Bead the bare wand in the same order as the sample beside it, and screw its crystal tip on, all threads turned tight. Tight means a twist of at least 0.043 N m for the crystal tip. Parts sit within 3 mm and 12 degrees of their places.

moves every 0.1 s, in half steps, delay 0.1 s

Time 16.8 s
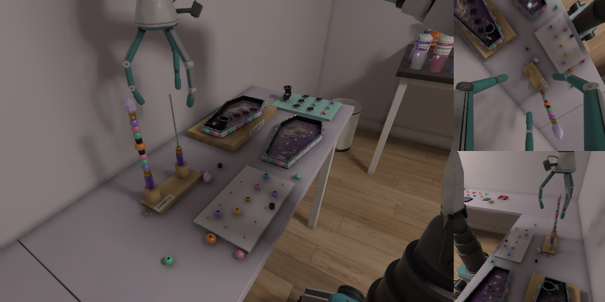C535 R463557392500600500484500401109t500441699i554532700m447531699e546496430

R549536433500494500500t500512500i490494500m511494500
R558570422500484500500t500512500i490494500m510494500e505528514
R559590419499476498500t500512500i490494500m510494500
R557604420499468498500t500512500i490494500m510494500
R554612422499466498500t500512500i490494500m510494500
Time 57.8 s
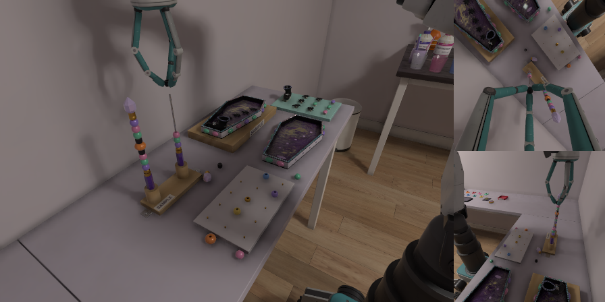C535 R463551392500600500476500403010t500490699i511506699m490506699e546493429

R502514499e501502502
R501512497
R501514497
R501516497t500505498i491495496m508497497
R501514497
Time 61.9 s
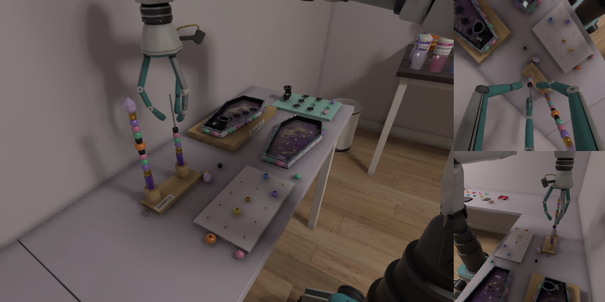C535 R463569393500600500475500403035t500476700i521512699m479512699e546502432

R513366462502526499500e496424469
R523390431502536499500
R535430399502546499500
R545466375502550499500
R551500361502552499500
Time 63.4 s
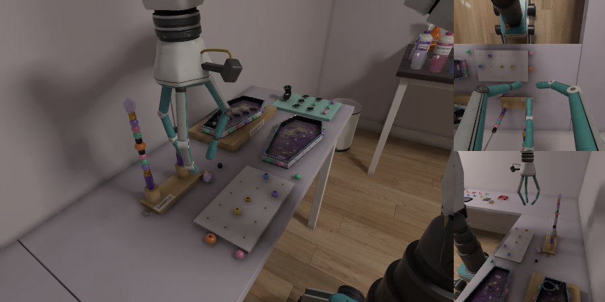C535 R482571342501600502409502459036t500476700i521512699m479512699e536487414

R510652483500554500500e473572492
R509650489501552502500e474574491
R507644493501550502500e477574491
R507622496501540502500
R505594497501530502500
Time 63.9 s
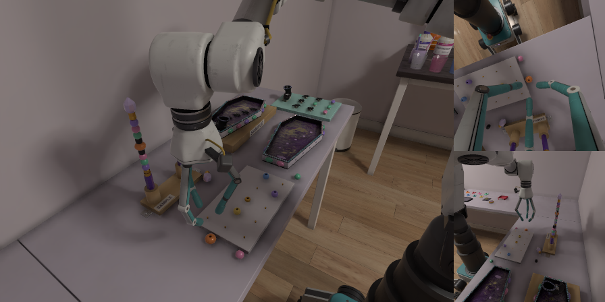C535 R484601339502600502400502493036t500476700i521512699m479512699e530501411

R503558498501518502500
hold
R501510497
hold
hold
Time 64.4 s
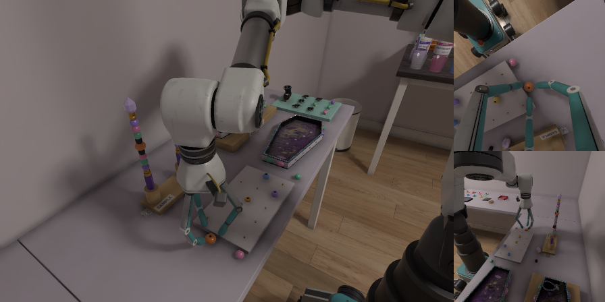C535 R485614339502600502400502507036t500476700i521512699m479512699e528507410

hold
R498510494498500501500
R496522491
R496532491499502503500
R496534493
R497526495
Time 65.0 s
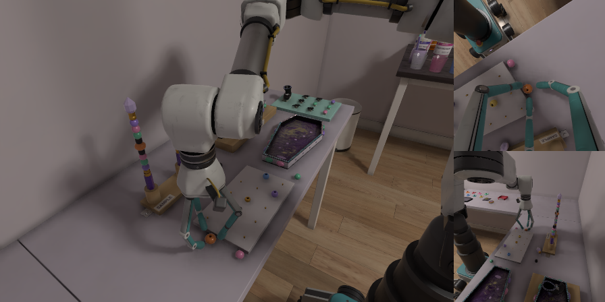C535 R484617338501600501400501507036t500476700i521512699m479512699e528510410

hold
R501506497500500500500
Rt500503500i498499500m502499500
Rt500505500i496498500m504498500
Rt500505500
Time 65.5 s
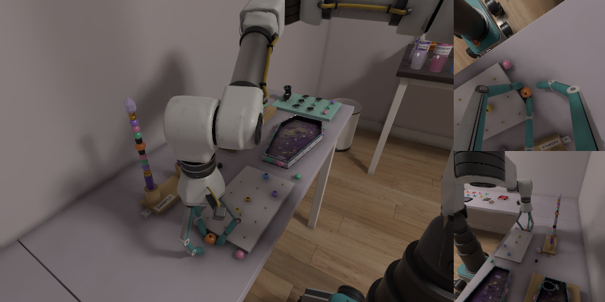C535 R484620338500600501400500508035t500476700i521512699m479512699e527512409

Rt500505500i496498500m504498500
Rt500505500i496498500m504498500
Rt500501500i497498500m500499500
Rt500499500i497498501m499499500
Ri497498501
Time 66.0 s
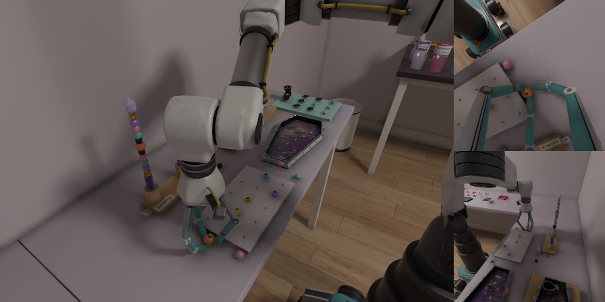C535 R484620338500600501400500508024t500482700i514509699m483511700e527512409

Ri496497500
Ri495497500
Rt500504499i497498499m504498499
Rt500508498i493496497m510495497
R500494500t500508497i493496496m510494496
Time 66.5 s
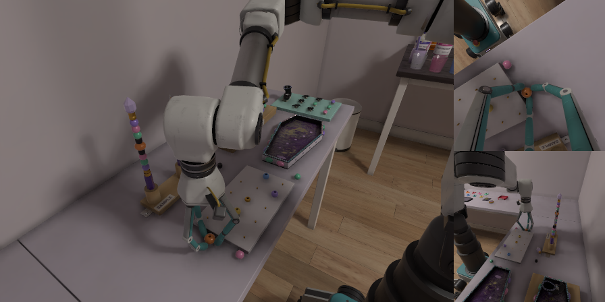C535 R484620338500600501400500508020t500481700i509505700m482510700e527512409

R498474504t500508498i493496497m509493497
R496448512500498500500m507492497
R487420531500496500500t500504499i499501500m504493498e520448523
R480398552500494500500
R471384571500492500500
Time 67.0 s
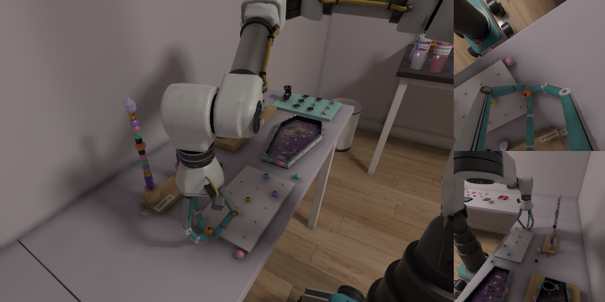C535 R483614340500600501400500507015t500484699i506503698m485510699e529508411

R467382580500492500500m505493498
R466382586500492500500
R466382586500492500500
R466380586502492499500
R466380586502492499500t500506498i500499500e540450526
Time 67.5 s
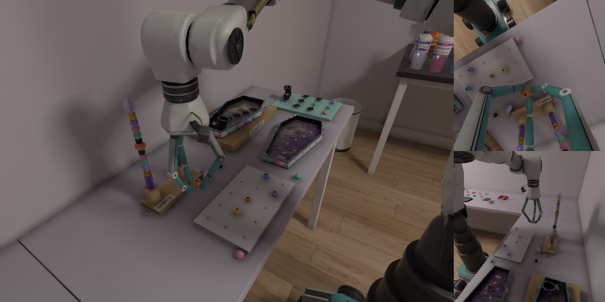C535 R477592355500600501400500502016t500483699i506504698m484510699e537497420

R465380587502492499500m506493497e536454521
R466382589500492500500m506492497e532452515
R465384587500490500500
R464382590500492500500
R465382587502492499500
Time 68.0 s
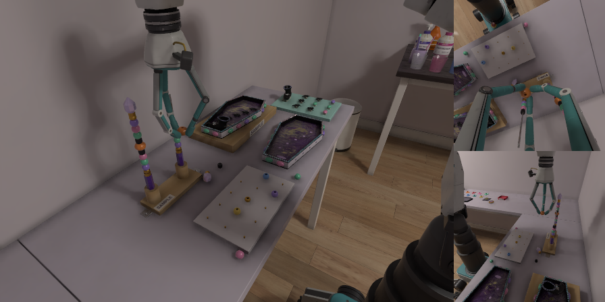C535 R470569373500600501400500496015t500484699i506504698m484510699e545487425

R467386583502492499500t500506498i499499500
R472404570m507491497
R478424553500494500500
R490454531t500507498
R495474513
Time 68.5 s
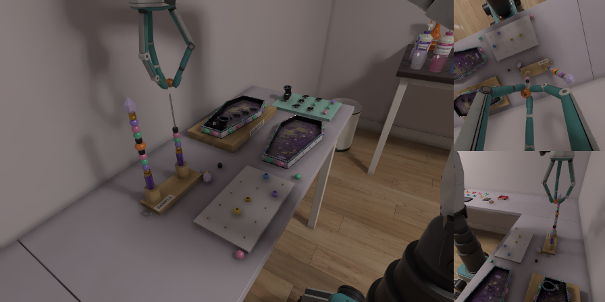C535 R463549388500600500400501491015t500484699i506503698m484510699e547482425

Ri498500499
hold
hold
R501498497
Ri500499500m508491497e502496499
R501504497
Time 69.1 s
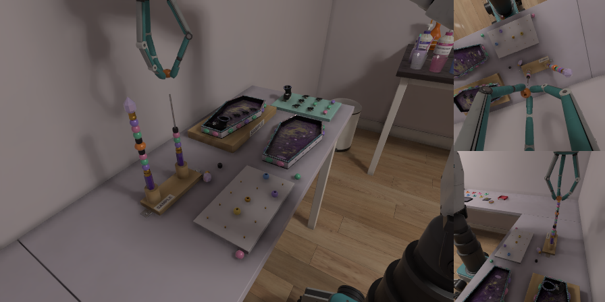C535 R463546391500600500400500490015t500484699i505504698m484510699e547481425

R499508496
R499512496
R499514496
R501514494
R501512494
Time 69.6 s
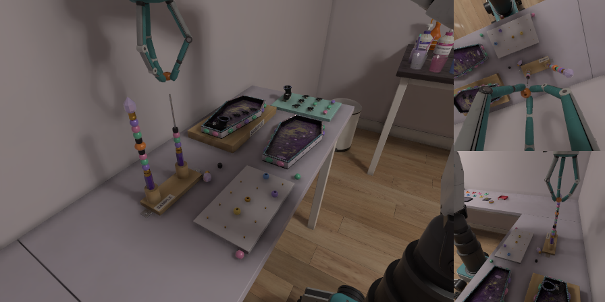C535 R462548390500600500400500490015t500484699i506504698m484510699e547481425

R501512494
R499514496
R499514496
R501514494
R501514494
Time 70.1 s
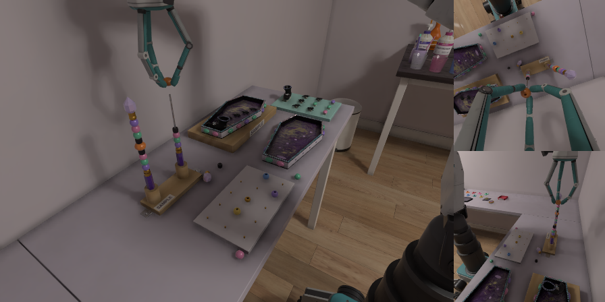C535 R462551390500600501400500490015t500484699i506504698m484510699e547483425

R501514494
R501514497
R501514497
R501514497
R501514497
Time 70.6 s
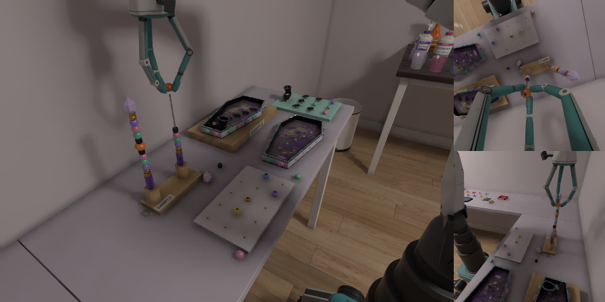C535 R462554390500600500400500490015t500484699i506504698m484510699e547484426

R501514497
R501514497
R501510497
hold
hold
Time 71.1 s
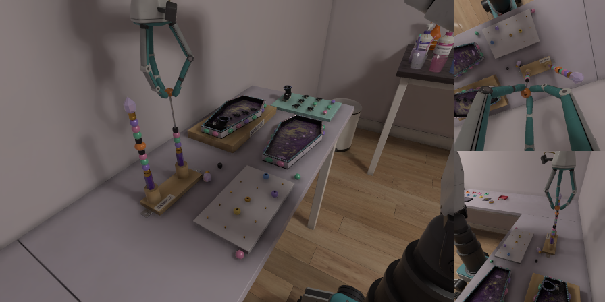C535 R462557390500600501400500490015t500484699i506504698m484510699e546486426

hold
R501526497
R501554497e493520504
R501588497
R501602497
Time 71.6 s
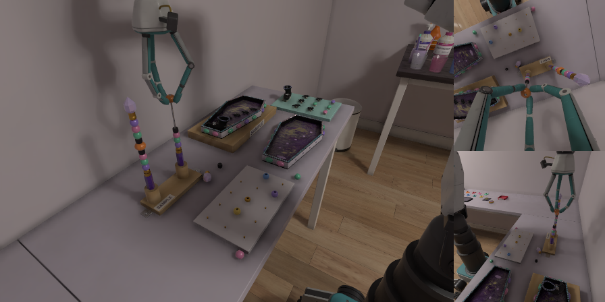C535 R462562390500600501400501490015t500484699i506504698m484510699e546487427

R502596496
R502574496t500505499m506493498
R502544496t500502499m502498499
R502520496t500499500i501500500m499500500
Rt500499500i501501500m499501500
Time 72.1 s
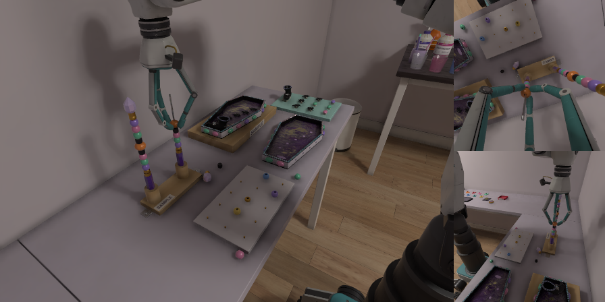C535 R462577390500600501400501490016t500483699i506504698m484510699e545495429

Rt500498500i502501500m498501500
Rt500498500i503502500m498501500
Rt500494500i507504500m495502500
Ri512507501
R501498497m498500500
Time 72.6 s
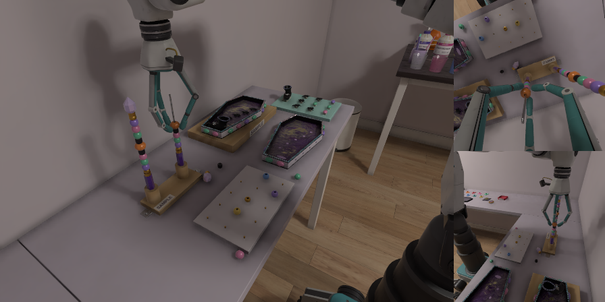C535 R462578390500600500400500490027t500478699i512507698m479512699e545496429

Ri507504501
hold
hold
R501470497
R501440497
R501400497e507452488
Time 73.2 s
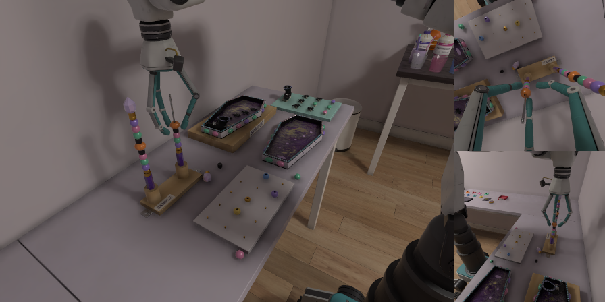C535 R462578390500600500400500490036t500476699i521512699m478512699e545495429

R502378496t500502500i498499500m502499500e508440483
R502380496t500504500i496498500m504498500
R506398498m504498500
R521448505t500504500i497498500m504498500
R537496516t500501500i498498499m503498499
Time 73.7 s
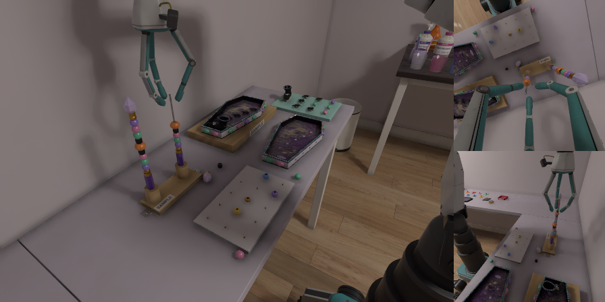C535 R463557390500600501400500490029t500479699i517510699m482510699e547485426

R556548525t500506499i492495498m508495498
R569584533t500499500i500500501m501500500
R575608536t500503499i496498499m504498499e557548566
R574620537t500499501i503502501m497502501e556550561
R571624537t500500501
